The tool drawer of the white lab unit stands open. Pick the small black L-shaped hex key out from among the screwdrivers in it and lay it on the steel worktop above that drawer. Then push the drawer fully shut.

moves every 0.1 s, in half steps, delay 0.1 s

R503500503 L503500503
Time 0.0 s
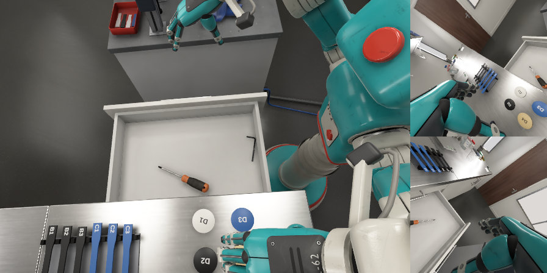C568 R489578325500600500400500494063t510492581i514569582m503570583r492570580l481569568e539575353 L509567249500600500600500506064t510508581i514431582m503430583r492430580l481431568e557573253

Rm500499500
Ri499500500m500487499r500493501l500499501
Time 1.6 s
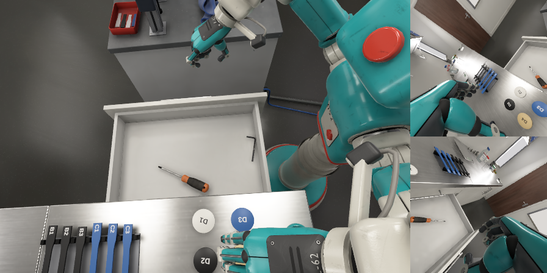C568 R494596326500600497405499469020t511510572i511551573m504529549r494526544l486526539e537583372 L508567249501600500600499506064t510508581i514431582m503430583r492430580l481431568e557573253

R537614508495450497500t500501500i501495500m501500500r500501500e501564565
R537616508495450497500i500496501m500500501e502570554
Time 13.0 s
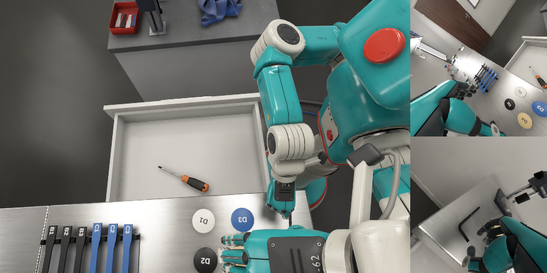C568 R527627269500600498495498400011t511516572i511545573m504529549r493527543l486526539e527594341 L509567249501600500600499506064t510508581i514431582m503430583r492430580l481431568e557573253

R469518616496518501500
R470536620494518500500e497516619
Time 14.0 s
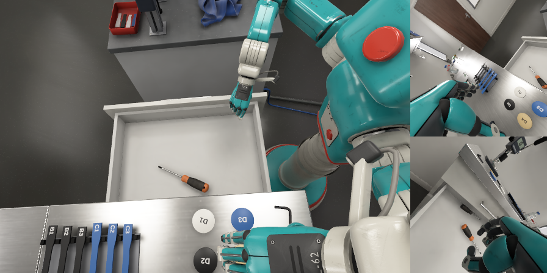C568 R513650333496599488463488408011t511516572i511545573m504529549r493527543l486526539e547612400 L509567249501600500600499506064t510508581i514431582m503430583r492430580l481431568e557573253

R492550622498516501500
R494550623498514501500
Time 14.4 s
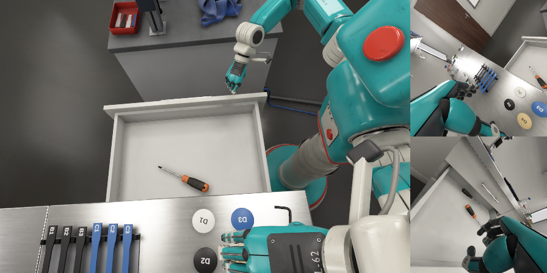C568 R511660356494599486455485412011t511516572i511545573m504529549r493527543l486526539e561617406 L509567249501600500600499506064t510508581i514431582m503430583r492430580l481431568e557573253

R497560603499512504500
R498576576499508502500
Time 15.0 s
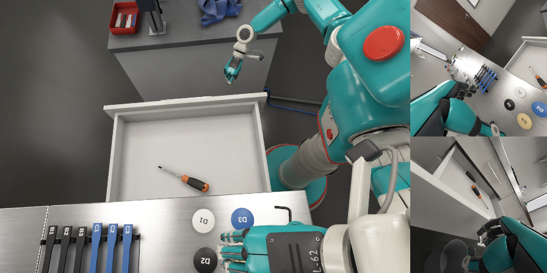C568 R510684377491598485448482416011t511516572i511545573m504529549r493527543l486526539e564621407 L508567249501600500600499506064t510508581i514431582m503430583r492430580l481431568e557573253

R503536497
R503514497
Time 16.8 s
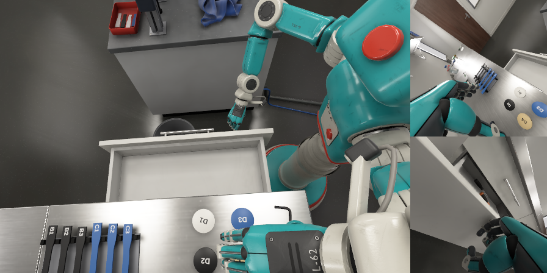C568 R513691332492598480462478410010t511516572i511544573m504529549r493527543l486526539e538624392 L508567249501600500600499506064t510508581i514431582m503430583r492430580l481431568e557573253

R509498397499488502500e442498408
R509498397498488501500
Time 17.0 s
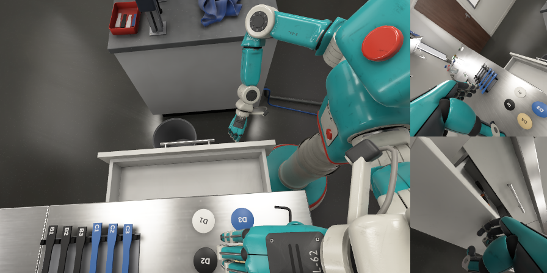C568 R513691322493598479465478409010t511516572i511545573m504529549r493527543l486526539e530623384 L508567249501600500600499506064t510508581i514431582m503430583r492430580l481431568e557573253

R510496395498488501500
R510496395498488501500i500503500
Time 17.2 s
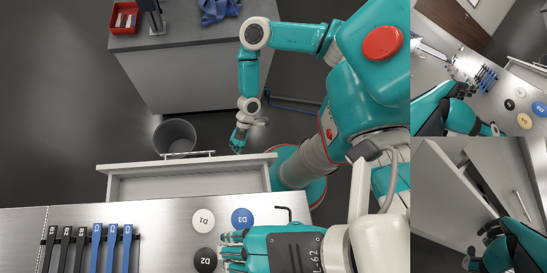C568 R514691308494597477470477408011t511516572i511545573m504529549r493527543l486526539e524623369 L508567249501600500600499506064t510508581i514431582m503430583r492430580l481431568e557573253

R509496397499490502500
R509498399499490502500
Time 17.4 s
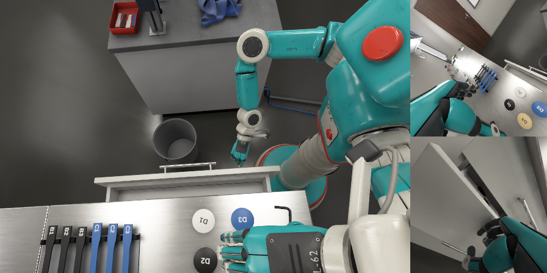C568 R515691298494597477473476407011t511516572i511546573m504529549r493527543l486526539e522623359 L508567249501600500600499506064t510508581i514431582m503430583r492430580l481431568e557573253

R508498401497490503500
R509496411498490501500e507520434
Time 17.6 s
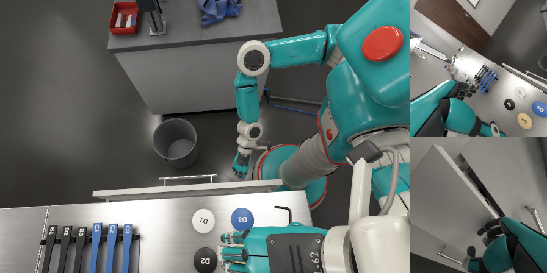C568 R515691290494597476476475406011t511516572i511546573m504529549r493527543l486526539e521623354 L509567249501600500600499506064t510508581i514431582m503430583r492430580l481431568e557573253

R509496428e510520449
R506496446499496502500i500502501
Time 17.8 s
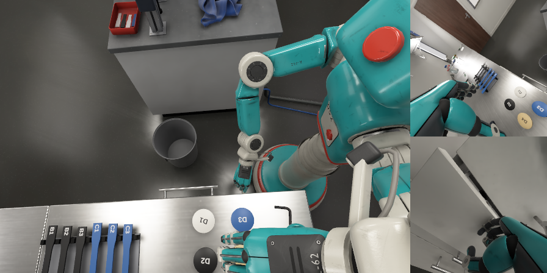C568 R516691281495597475479475406011t511516572i511546573m504529549r493527543l486526539e522625347 L509567249501600500600499506064t510508581i514431582m503430583r492430580l481431568e557573253

R505498458
R504498468
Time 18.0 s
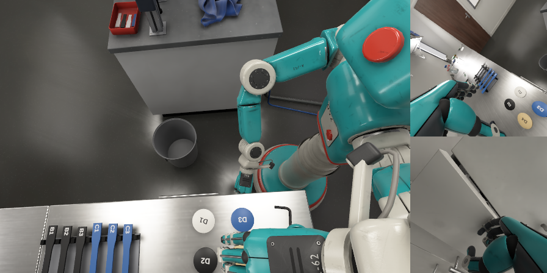C568 R516691276495597475480475405011t511516572i511546573m504529549r493527543l486526539e523626342 L509567249501600500600499506064t510508581i514431582m503430583r492430580l481431568e557573253

R503498472
R503498482
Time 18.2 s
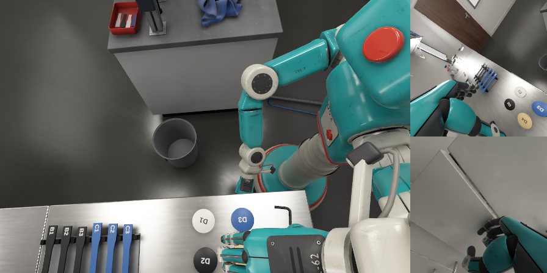C568 R517691272495597475480474405012t511516572i511547574m504529549r493527543l486526539e524627339 L509567249500600500600499506064t510508581i514431582m503430583r492430580l481431568e557573253

Ri500499500
R502498501498500499500i500498499
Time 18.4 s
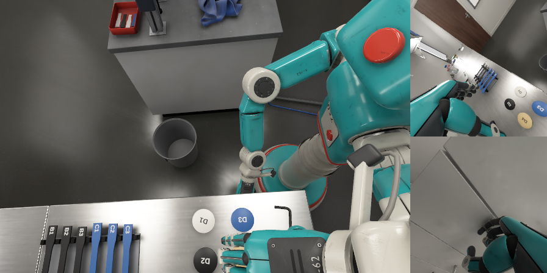C568 R517691270494597475480475405012t511516572i511547574m504529549r493527543l486526539e525627336 L509567249500600500600499506064t510508581i514431582m503430583r492430580l481431568e557573253

Ri500498499
hold
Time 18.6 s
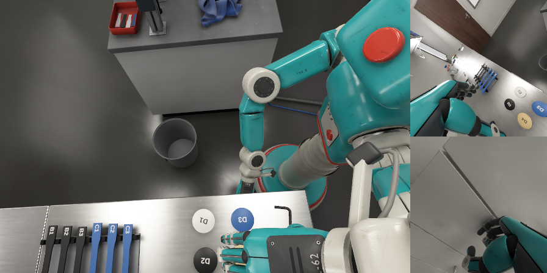C568 R517691270495597474480474406011t511516572i511546573m504529549r493527543l486526539e525627336 L508567249501600500600499506064t510508581i514431582m503430583r492430580l481431568e557573253

R501496511t499489500i499513500
R500492523t499487500i499516499
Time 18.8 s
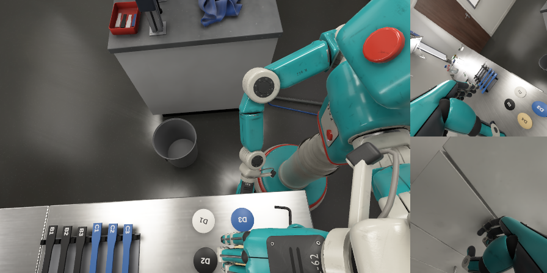C568 R517691270495597474480474406011t511516573i511546573m504529549r493527543l486526539e525627336 L508567249501600500600499506064t510508581i514431582m503430583r492430580l481431568e557573253

R499486543i499511499
R498480568
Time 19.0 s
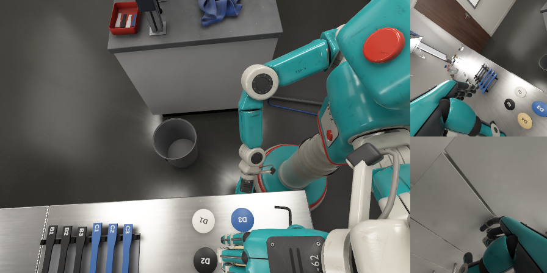C568 R516690273495597474480474406027t510506573i510558573m504529549r493527543l486526539e524626338 L508567249501600500600499506064t510508581i514431582m503430583r492430580l481431568e557573253

R497474580i500499500
R498474584
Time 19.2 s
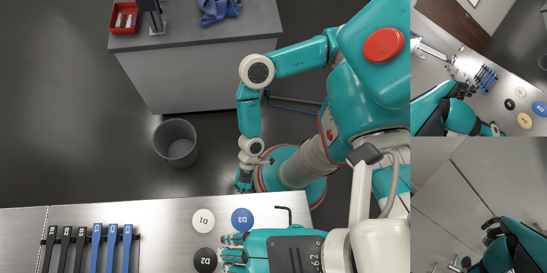C568 R516688281495597474480474406030t510504573i510559572m504529549r493527543l486526539e522624345 L508567249501600500600499506064t510508581i514431582m503430583r492430580l481431568e557573253

R499478572
R501482552
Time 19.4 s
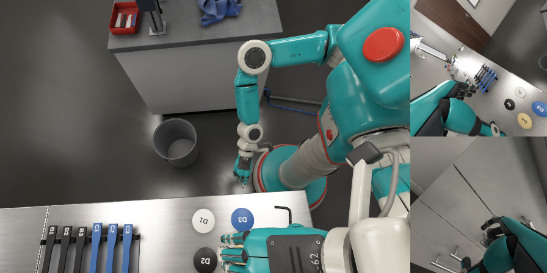C568 R515685292495596474480474406030t510503572i510558572m504529549r493527543l486526539e521620357 L509567249501600500600499506064t510508581i514431582m503430583r492430580l481431568e557573253

R500488531
hold
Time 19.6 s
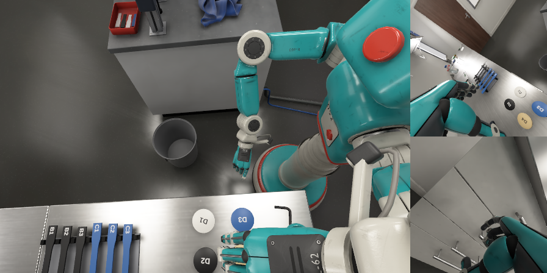C568 R515683295495596474480474406030t510503572i510558572m504529549r493527543l486526539e521619359 L509567249501600500600499506064t510508581i514431582m503430583r492430580l481431568e557573253

hold
hold
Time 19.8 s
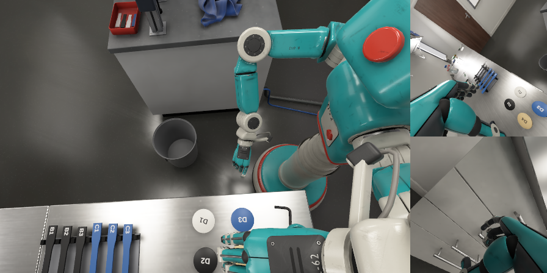C568 R515683295495597474480474406030t510503572i510558572m504529549r493527543l486526539e522618360 L509567249501600500600499506064t510508581i514431582m503430583r492430580l481431568e557573253

hold
hold
